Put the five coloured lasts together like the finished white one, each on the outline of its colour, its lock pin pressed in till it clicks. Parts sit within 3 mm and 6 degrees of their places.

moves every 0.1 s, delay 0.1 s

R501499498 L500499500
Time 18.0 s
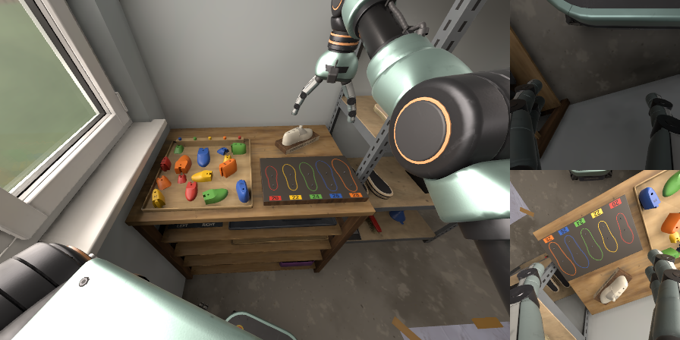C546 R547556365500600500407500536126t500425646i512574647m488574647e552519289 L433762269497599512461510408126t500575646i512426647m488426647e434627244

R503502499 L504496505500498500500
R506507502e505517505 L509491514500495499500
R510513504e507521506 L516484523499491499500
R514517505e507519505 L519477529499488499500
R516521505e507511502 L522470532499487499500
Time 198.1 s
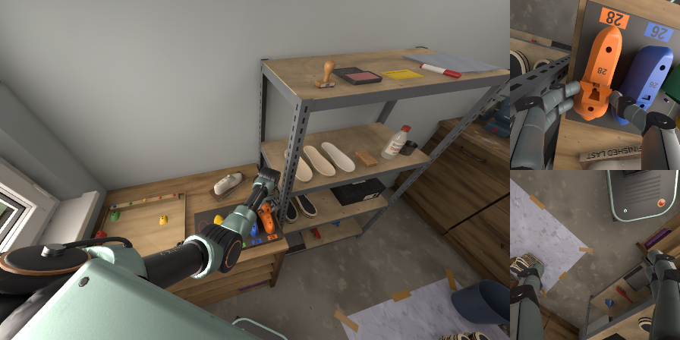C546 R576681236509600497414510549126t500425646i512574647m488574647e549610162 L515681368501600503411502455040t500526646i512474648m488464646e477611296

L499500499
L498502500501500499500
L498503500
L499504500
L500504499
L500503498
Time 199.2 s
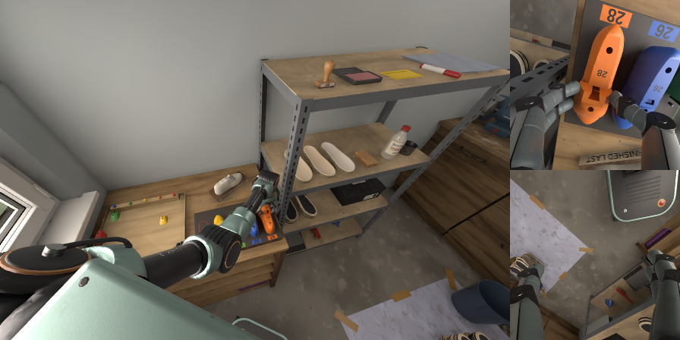C546 R576681236509600497414510549126t500425646i512574647m488574647e549610163 L515684368502600504411504455040t500526646i512474648m488464646e476611297

L499499499
Lt500500499i500509498
Li500511497
Lt500499499
Lt500496499i500511497
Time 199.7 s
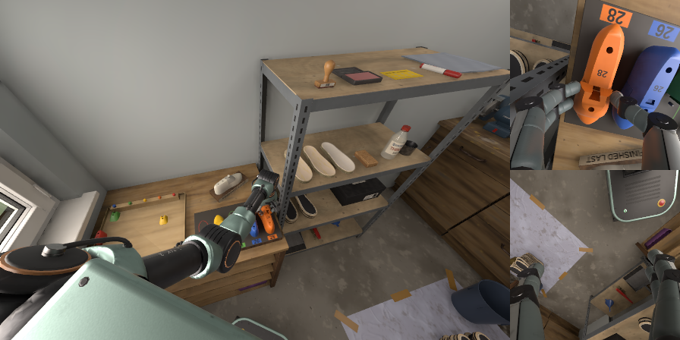C546 R576681236509600497414510549126t500425646i512574647m488574647e549610162 L515684368502600504411504455041t500528646i512475647m488464646e476611296

Lt500492498i500511497
Lt500489498
L500496499
L500494499
L500492499t500497500i500503499
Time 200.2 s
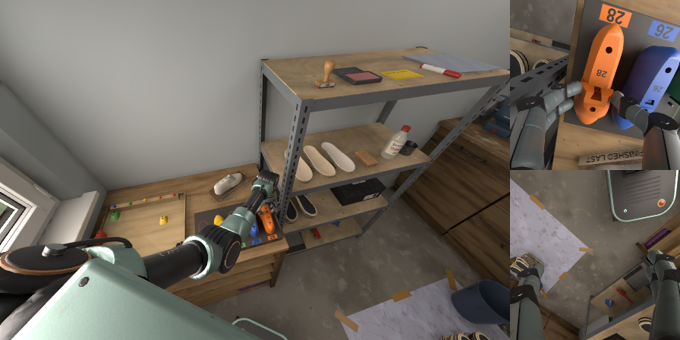C546 R576681236509600497414510549126t500425646i512574647m488574647e549610162 L515684368502600504411504455040t500528646i512476647m488464646e476611296

L499492499t500496499i500506499
Lt500494499i500509498
Lt500492498i500511497
L499499499i500510497
hold
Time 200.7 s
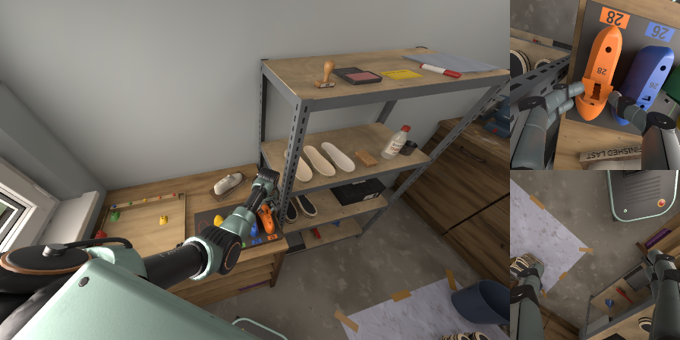C546 R576681236509600497414510549126t500425646i512574647m488574647e549610162 L515681368502600504411504455036t500525646i512479647m488464646e476612296

L498498499
L492492499
L483487500501500500500
L471487500503500501500
L459491500505501502500
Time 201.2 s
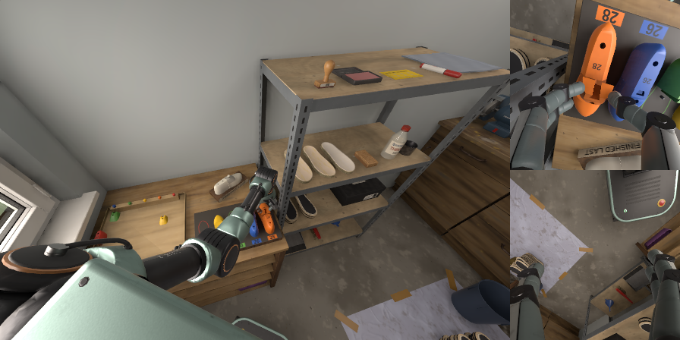C546 R576681236509600497414510549126t500425646i512574647m488574647e549610162 L512679368502600504411504455036t500525645i512479646m488464646e474614294

L449497500508500503500
L443500501510500503500
L440502502512500504500
L440502504512500504500
L440503507512500504500
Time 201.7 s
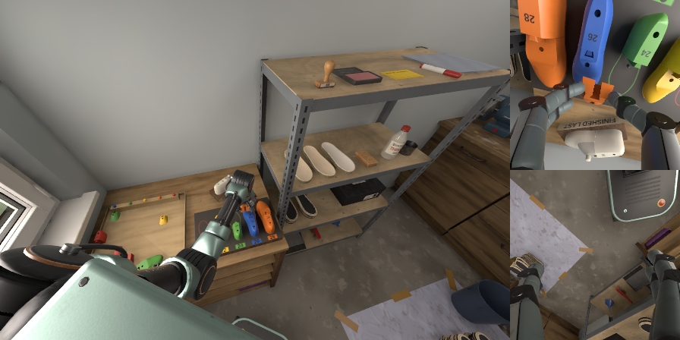C546 R576681236509600497414510549126t500425646i512574647m488574647e549610163 L483677369497598522410507456035t500524645i512481646m488464646e453625282

L440503511512500504500t500503501i500495502
L441503515512500504500t500505501
L455502513509500503500i500493502
L478501506
Li500499500
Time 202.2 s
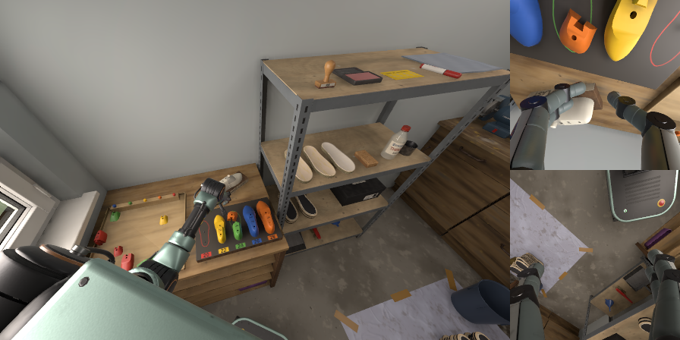C546 R577681237510600497414510549126t500425646i512574647m488574647e550610163 L457679376492592539410509458036t500525645i512480647m488464646e435625279

hold
L503500498498501500500t500509500i500488500m500503500
L508503496494505498500
L514506493489509497500
L520510491485512497500t500502500
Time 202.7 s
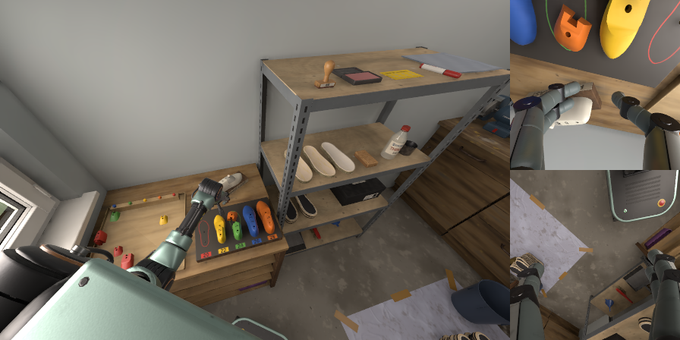C546 R576681237510600497414510549126t500425646i512574647m488574647e549610163 L457680375495594535408509462048t500533645i512469647m488466646e435625281

L524512489482514498500
L524512489482514499500
L523511490484513499500
L519510491487510499500
L513507493492506500500
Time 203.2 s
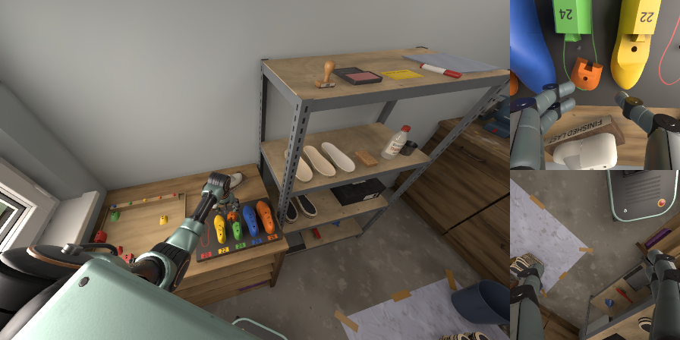C546 R576681236510600497414510549126t500425646i512574647m488574647e549610162 L468686370502600507402503481050t500534645i512467647m488467646e444622290

L506503495
hold
L499499499
hold
L500502500
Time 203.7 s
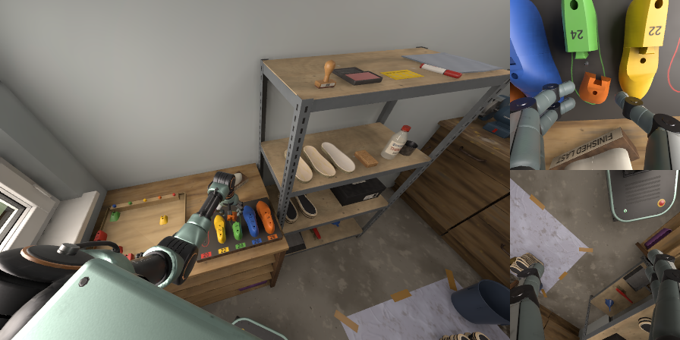C546 R576681236510600497414510549126t500425646i512574647m488574647e549610163 L472688368502600500401502487050t500534645i512467647m488467646e447621292

L499508500
L499514499
L499516498
L499515498
L500511499
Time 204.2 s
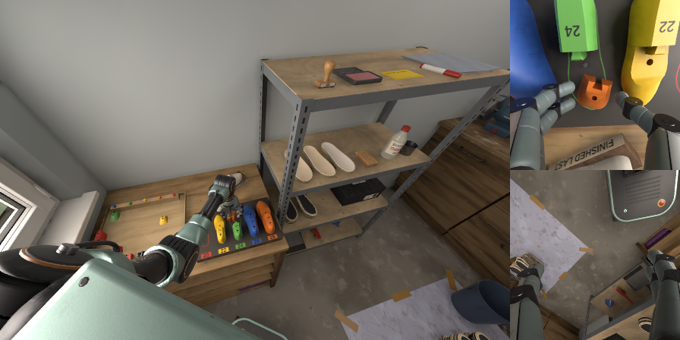C546 R576681236510600497414510549126t500425646i512574647m488574647e549610162 L472695368502600500401502486050t500534645i512467647m488467646e448620293

L500507499
L500503499
hold
hold
Lt500501500
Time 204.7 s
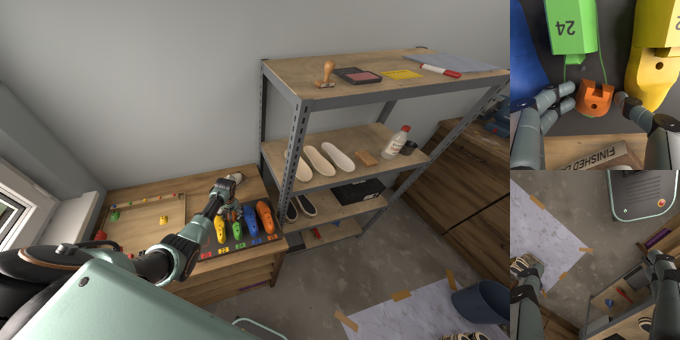C546 R576681236510600497414510549126t500425646i512574647m488574647e549610162 L472698368502600500401502487049t500533645i512467647m488467646e449620294

hold
Lt500502500
L499499499
L498499499
hold
Lt500501501
hold
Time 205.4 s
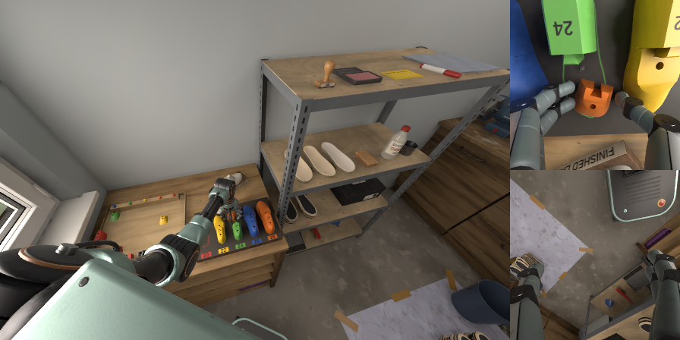C546 R576681236510600497414510549126t500425646i512574647m488574647e549610162 L471698368502600500401502487050t500534646i512467647m488467646e448620294

Lt500499500i500505500
Lt500490500i500508500
Lt500488499i500508500
Li500508499
Li500508499
Li500509499
Li500509498
Li500510498
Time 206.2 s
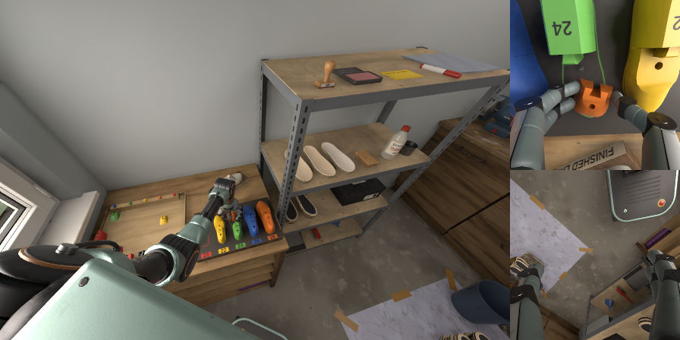C546 R576681236510600497414510549126t500425646i512574647m488574647e549610163 L471697368502600500401502486040t500527646i512474647m488467646e448620294

Li500511497
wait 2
L500498499
L500497499
L500494499
L500491499
L502484499
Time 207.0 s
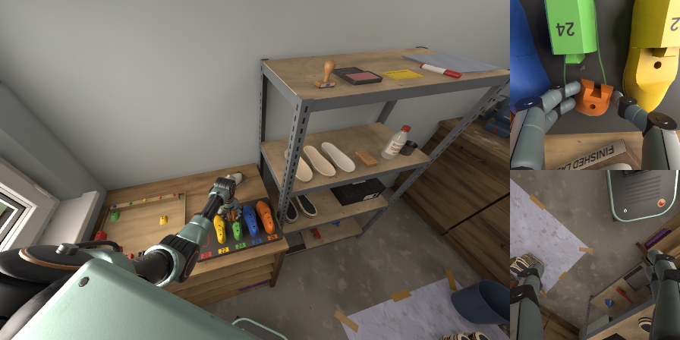C546 R576681236510600497414510549126t500425646i512574647m488574647e549610162 L471696368502600500401502486040t500527646i512474647m488467646e448620293

L505478499
L513473500500499499500
L523471500499498499500
L537475500500493500500
L547481501501489501500
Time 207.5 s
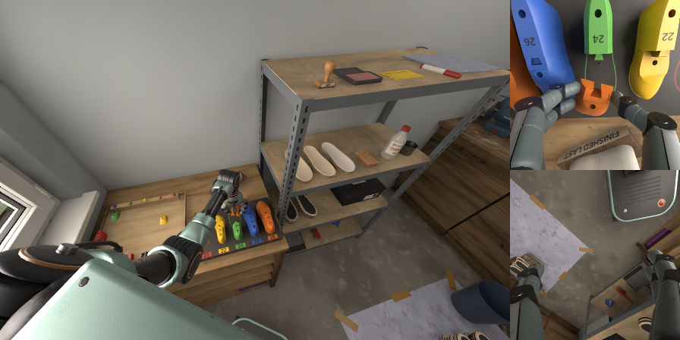C546 R577681236510600497414510549126t500425646i512574647m488574647e549610163 L479684368503600500401503484040t500527646i512474647m488467646e451620293

L554488501501486500500
L555493500501486500500
L549497500501488500500
L542499500501490500500
L532501500501492500500
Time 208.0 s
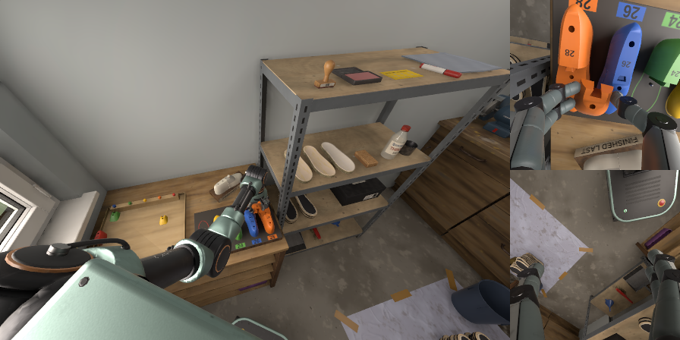C546 R576681236509600497414510549126t500425646i512574647m488574647e549610162 L508680369501600502408502460040t500527646i512474647m488467646e472613296

L523502500501495500500
L512502499
hold
L499499499500500499500
hold
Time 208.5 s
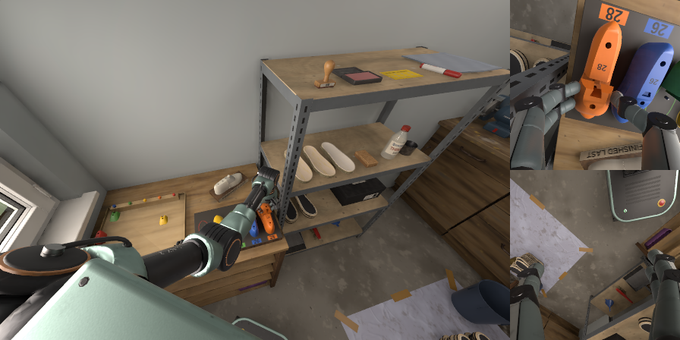C546 R576681236509600497414510549126t500425646i512574647m488574647e549610162 L514681369501600503410502456040t500527646i512474647m488467646e477611297

hold
L499500499
L499501500500500501500
L500502500501500502500
L500503500
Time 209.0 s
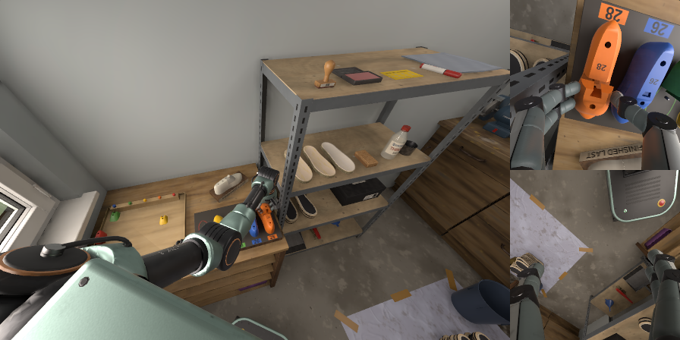C546 R576681236509600497414510549126t500425646i512574647m488574647e549610162 L514682369500600503410502456040t500527646i512474647m488467646e477610298

L500504499
L499504499
L499503499
L499502499
L499502499
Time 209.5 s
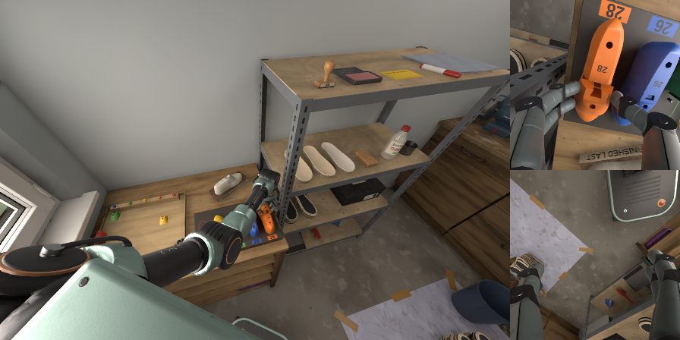C546 R576681236509600497414510549126t500425646i512574647m488574647e549610162 L514684369500600504410502456040t500527646i512474647m488467646e477610298

L499502498
L500502499
L500502499
L499503499
L499504499
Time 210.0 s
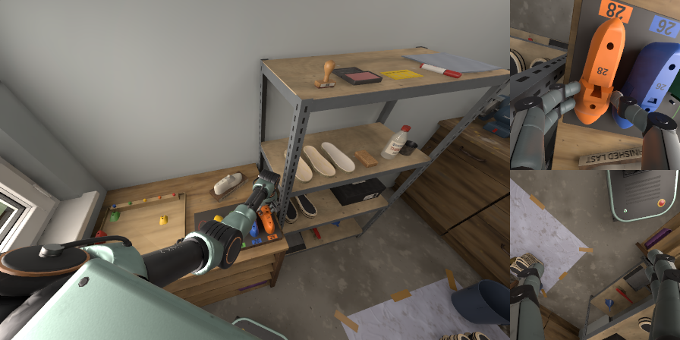C546 R576681236509600497414510549126t500425646i512574647m488574647e549610162 L514686369500600504410502456040t500527646i512474647m488467646e477610298

L499505499
L499505500
L499505500
L499505499
hold
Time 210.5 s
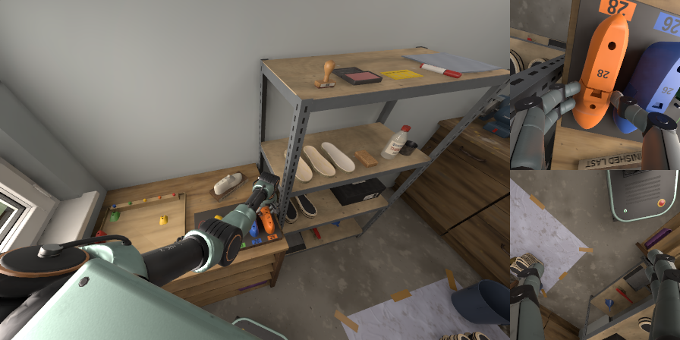C546 R576681236509600497414510549126t500425646i512574647m488574647e549610162 L514689369500600504410502456040t500527646i512474647m488467646e477609299

L499501499
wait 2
Lt500496499i500503500
L499500499t500499500i500501500
Lt500501500i500499500m500499500
Lt500502500i500498500m500497500
Lt500504500i500497500m500496500
Lt500505500i500495500m500495500
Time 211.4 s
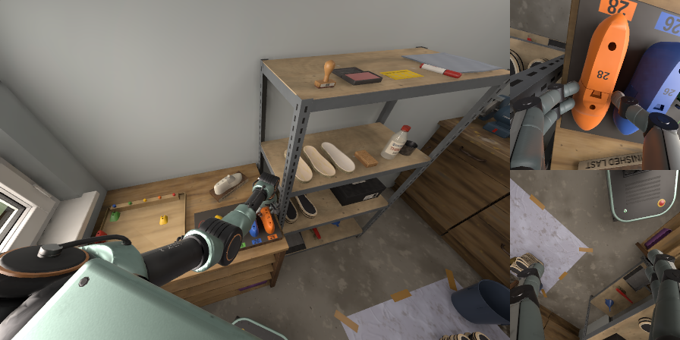C546 R576681236509600497414510549126t500425646i512574647m488574647e549610163 L514689369500600504410502456044t500529646i512472647m488466646e477609300

Lt500508499i500491499m500494500
Li500493499m500498500
Lm500501500
Lt500501500m500503500
hold
L500498499
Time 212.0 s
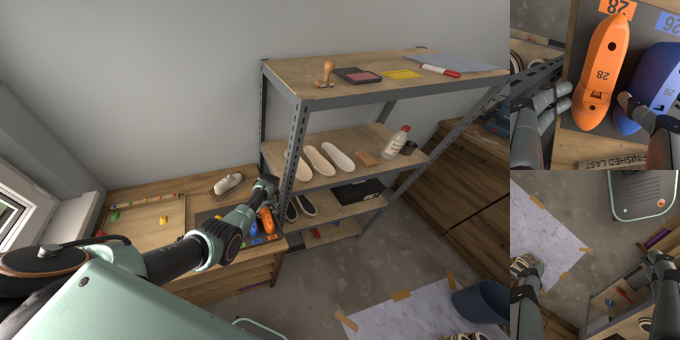C546 R576681236509600497414510549126t500425646i512574647m488574647e549610162 L514689369500600504410502456057t500538645i512464646m488463646e477609300

L500497499
L499496499
L499495499
L499491499
L498486499
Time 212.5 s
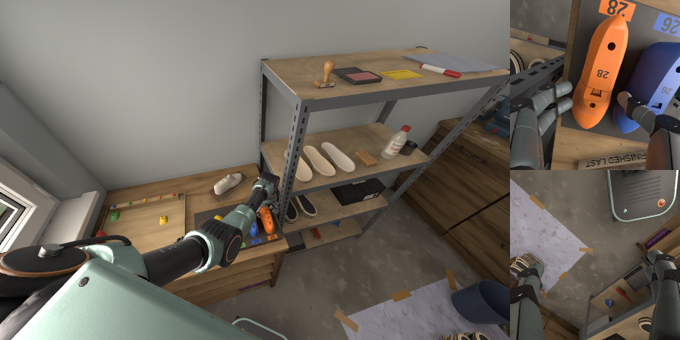C546 R576681236509600497414510549126t500425646i512574647m488574647e549610162 L514688369500600504410502456057t500538645i512464646m488463646e477609299

L492481499
L484478499
L471481498500503500500
L459486497500506500500
L450493497499508500500
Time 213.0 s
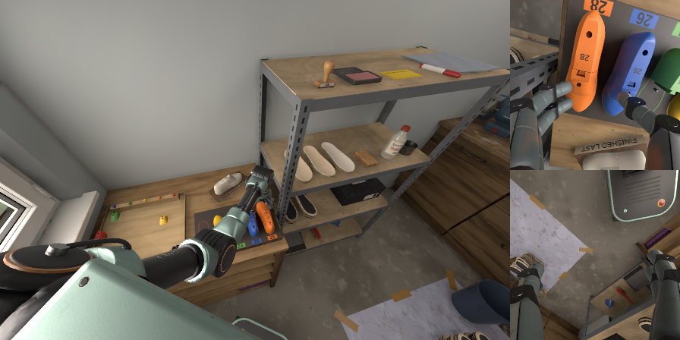C546 R576681236509600497414509549126t500425646i512574647m488574647e549610162 L506679368500600504409502458057t500538645i512464646m488463646e473614295

L448498497499508500500
L452504497500508500500
L460508497500506500500
L472512498500504500500
L484513499
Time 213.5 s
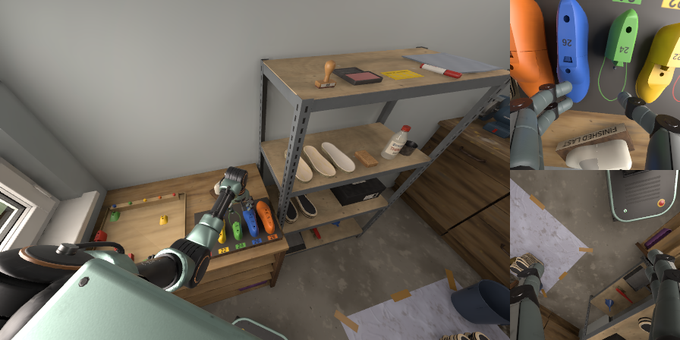C546 R577681236510600497414510549126t500425646i512574647m488574647e549610162 L483680367501600504405502470057t500538645i512464646m488464646e456621291

L492509499500501501500
hold
hold
L500499498
B499501500
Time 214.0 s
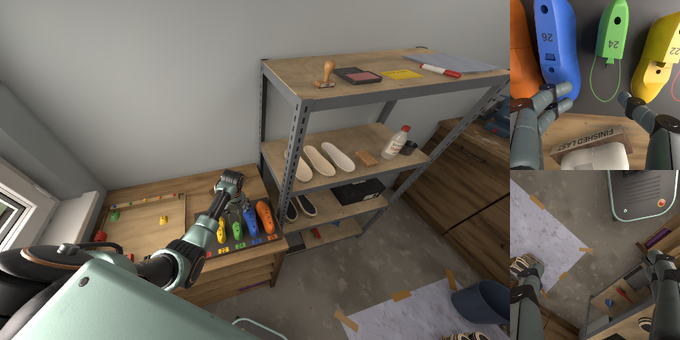C546 R576681236509600497414510549126t500425646i512574647m488574647e549610163 L479683367500600504404501472057t500538645i512464646m488464646e453621290

B495508498
B489519495
B482532493
B476543491
B471550489
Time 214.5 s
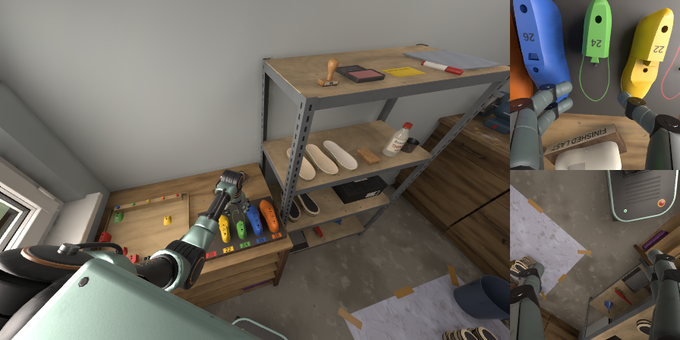C546 R575681236509600497413509549126t500425646i512574647m488574647e546609162 L478683367500600504404501472057t500538645i512464646m488464646e450621290

B469553488
B470551488
B474546489
B478539491
B484528494
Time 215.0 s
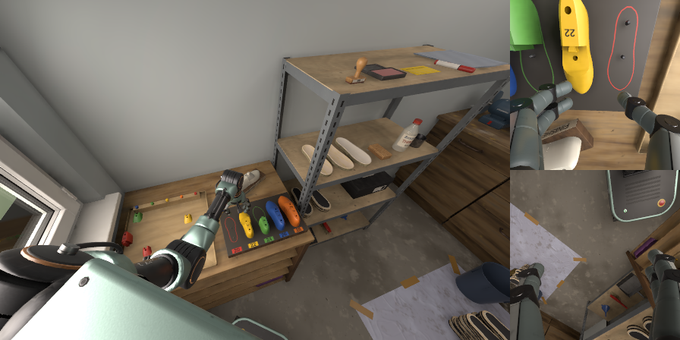C546 R577681237510599497414510549126t500425646i512574647m488574647e553610164 L480683368501600504404502472057t500538645i512464646m488464646e456621291

B491515497
hold
hold
hold
hold
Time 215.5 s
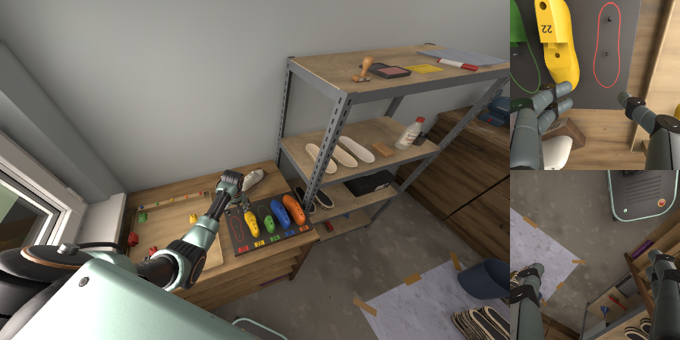C546 R577681236510600497414510549126t500425646i512574647m488574647e549610162 L480683367500600504404501472057t500538645i512464646m488464646e453621290

hold
hold
L498499499
hold
hold
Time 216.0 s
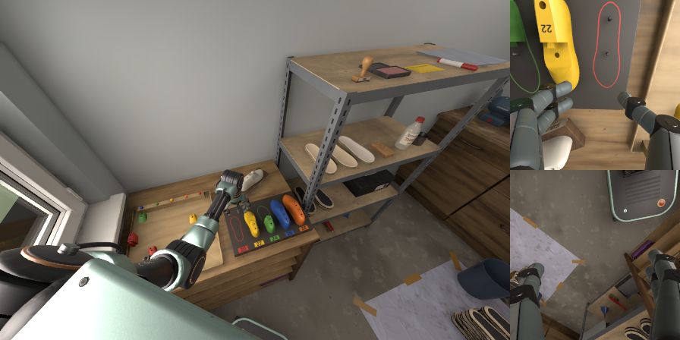C546 R577681236510599497414510549126t500425646i512574647m488574647e550610163 L480683367500600504404501472057t500538645i512464646m488464646e453621290

hold
L489501500500502500500t500495500i500505500m500505500
L476503501500503500500
L463505502500504499500t500495500i500505500m500505500
L453506503499506499500t500496500
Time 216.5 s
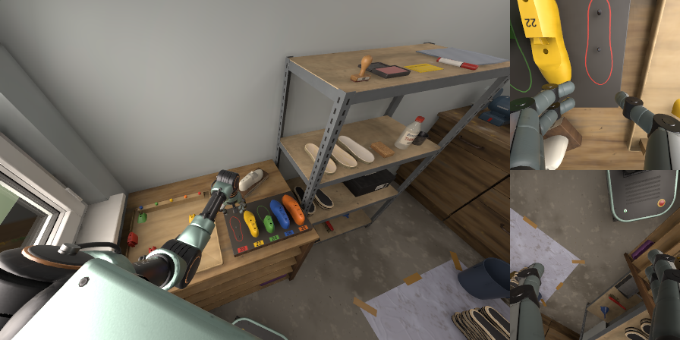C546 R576681236509600497414510549126t500425646i512574647m488574647e549610162 L471685368501600503403501475048t500533646i512468646m488468646e446622291

L443508504499508499500t500499500
L438509505499509500500
L434510504499509500500
L435509504500509499500
L440509504500509499500
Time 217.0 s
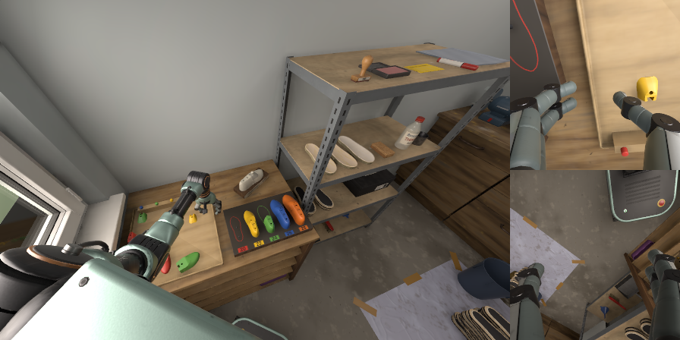C546 R577681236509600497414510549126t500425646i512574647m488574647e549610162 L443689371502600501401502489046t500532646i512469646m488469646e429618293

L447510503500508500500
L461510503500505500500
L471509502
L486504500500501500500
L495501499
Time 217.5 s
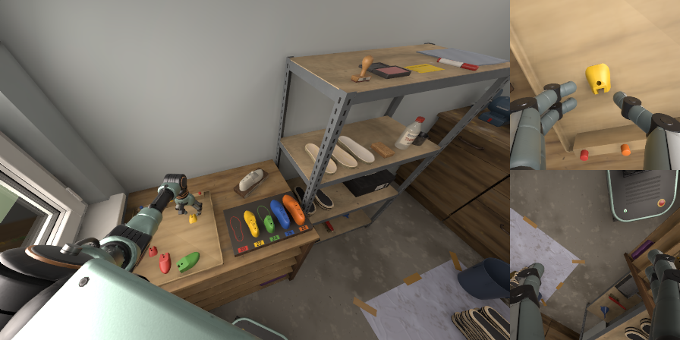C546 R577681236510600497414510549126t500425646i512574647m488574647e550610162 L420695373503600501400503499046t500532646i512469646m488469646e418612297

hold
hold
hold
hold
L500505498500498501500
L500512498500497501500
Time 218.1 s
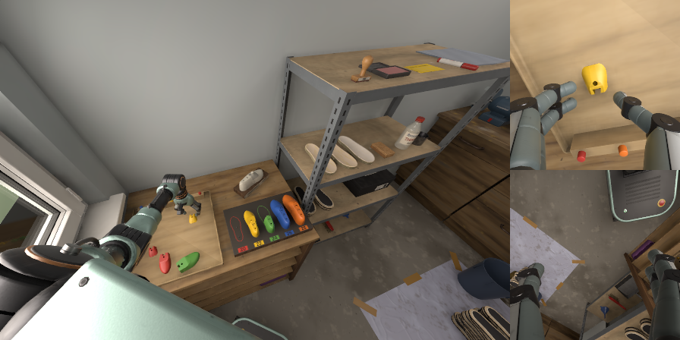C546 R577681236510600497414510549126t500425646i512574647m488574647e549610163 L420695373503600501400503499046t500532646i512469646m488469646e417612297

L500516498
L500516499500499500500
L500513499
L501508499
L500503499
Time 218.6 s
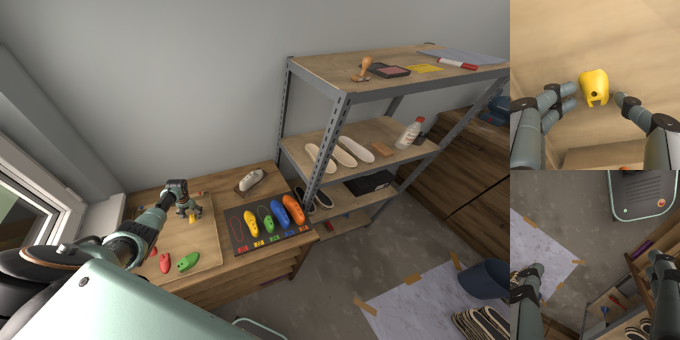C546 R577681236510600497414510549126t500425646i512574647m488574647e549610162 L420703373502600500400502496046t500532646i512469646m488469646e421612300

hold
hold
hold
Lt500490500m500506501
hold
Lt500491500m500507501
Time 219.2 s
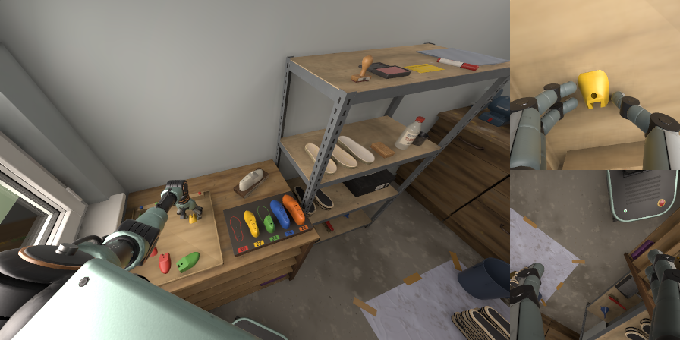C546 R577681236510600497414510549126t500425646i512574647m488574647e549610163 L420704373502600500400502496040t500527646i512469646m488472647e422612300

Lm500508500
Lm500508499
Lm500509499
Lt500497499m500510498
Lt500496499m500510497
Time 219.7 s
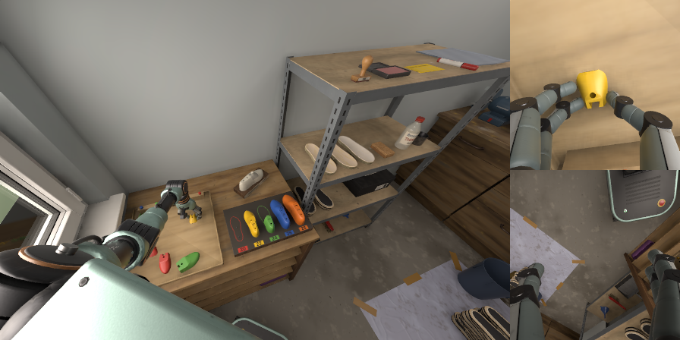C546 R577681236510600497414510549126t500425646i512574647m488574647e549610163 L420704373502600500400502496031t500523646i512469646m488480648e422612300

Lt500494498m500511496
Lt500492498m500511496
Lt500490497m500511496
Lt500489497
hold
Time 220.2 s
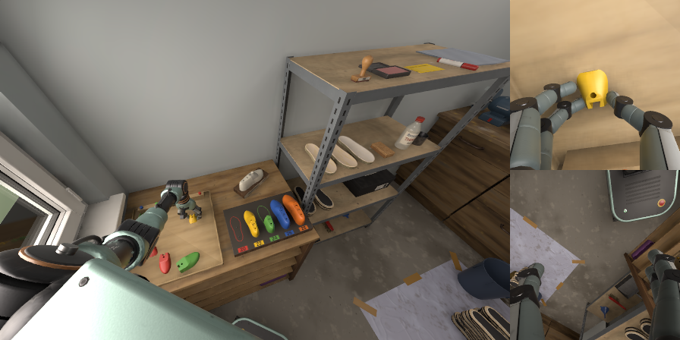C546 R577681236510600497414510549126t500425646i512574647m488574647e549610163 L420704373502600500400502496030t500521646i512469646m488480647e422612300

L500498499
L500497499
L501494499
L503491498
L510487497
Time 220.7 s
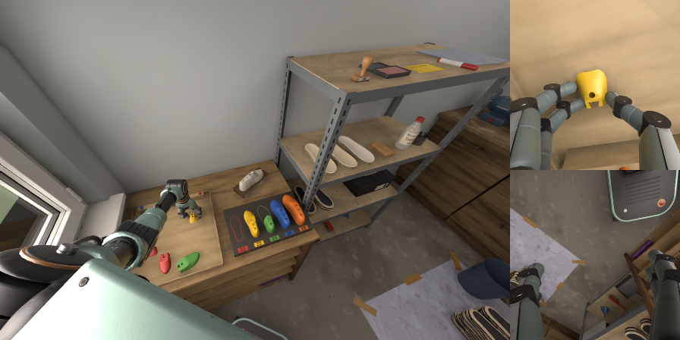C546 R577681236510600497414510549126t500425646i512574647m488574647e549610162 L420703373502600500400502496029t500521646i512469646m488479647e422612300

L519484496500498500500
L526484495500492500500
L531486495500484499500
L531489494500473499500
L531490495500463500500
